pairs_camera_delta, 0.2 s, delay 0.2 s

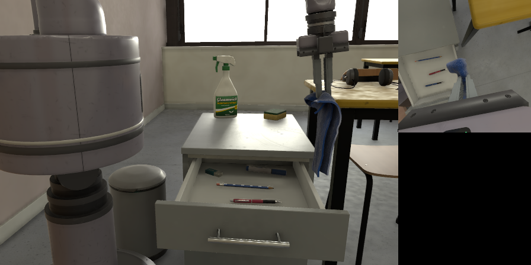R 310 -99 818, 13 96 25, 98 -9 -17, 10. Camera 430, -1 -96 -26

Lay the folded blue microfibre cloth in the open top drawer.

position x=+25 y=+49 z=-4 rotation rx=-0.6 ry=+0.2 rz=-0.7 grip=-2
